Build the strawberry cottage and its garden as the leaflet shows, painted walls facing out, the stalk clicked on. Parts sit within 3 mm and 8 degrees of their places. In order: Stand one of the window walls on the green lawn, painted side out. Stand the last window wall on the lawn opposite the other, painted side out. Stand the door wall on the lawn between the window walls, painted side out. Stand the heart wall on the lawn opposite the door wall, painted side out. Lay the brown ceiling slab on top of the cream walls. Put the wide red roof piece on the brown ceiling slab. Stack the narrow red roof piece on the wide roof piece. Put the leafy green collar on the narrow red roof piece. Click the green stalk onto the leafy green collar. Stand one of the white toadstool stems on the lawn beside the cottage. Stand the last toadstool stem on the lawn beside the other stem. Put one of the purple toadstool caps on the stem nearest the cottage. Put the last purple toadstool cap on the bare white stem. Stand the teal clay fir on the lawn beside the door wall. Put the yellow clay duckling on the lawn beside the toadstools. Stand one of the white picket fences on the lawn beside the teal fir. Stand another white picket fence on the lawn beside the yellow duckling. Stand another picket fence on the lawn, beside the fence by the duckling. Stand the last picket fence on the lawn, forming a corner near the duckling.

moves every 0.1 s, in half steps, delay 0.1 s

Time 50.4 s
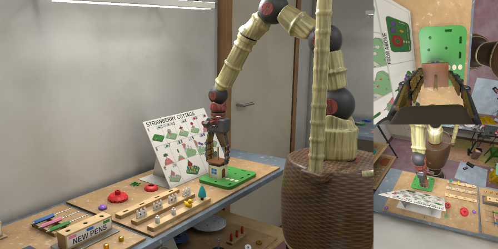C512 R532630687500600500577500436071e581476648

R503506499
R503506499
R503506499
R503504499
hold
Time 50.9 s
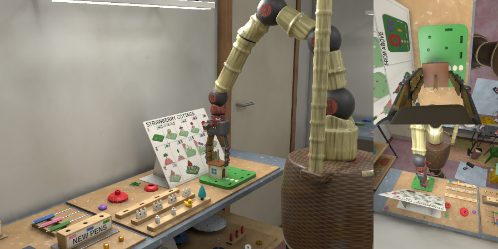C512 R532633687500600500577500436071e579478649

R503498499
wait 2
R503498499500500500511
hold
R503496499
hold
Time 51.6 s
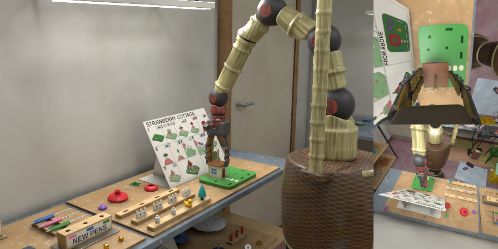C512 R532633687500600500577500436071e579478649

hold
hold
hold
hold
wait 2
R502484501
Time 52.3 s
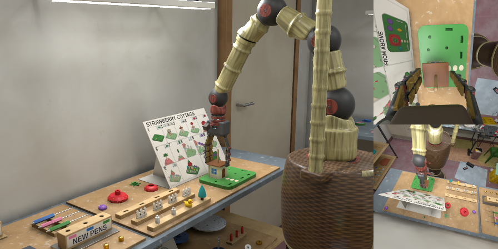C512 R532633687500600500577500436082e579478649

R500468500500500500460
R496454495499500502460
R486448488500500500460
R457452474
R430462458500500500500
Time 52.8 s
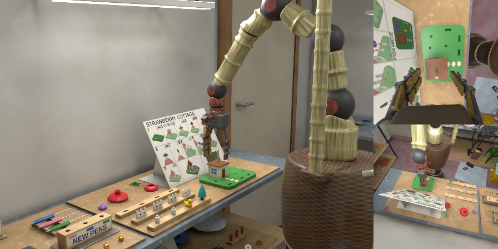C512 R529623685500600500577500436080e582474646

R412476448500500500462
R407486445
R405492444
R405494444
R405494444
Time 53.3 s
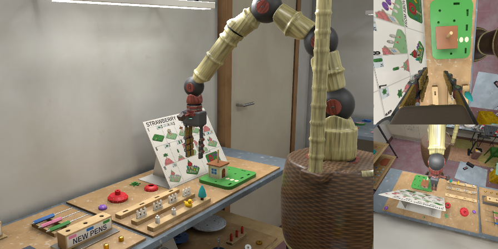C512 R504619671501600501577500436040e572475639

R405496444
R407498445
R404500446
R403504448
R404508450
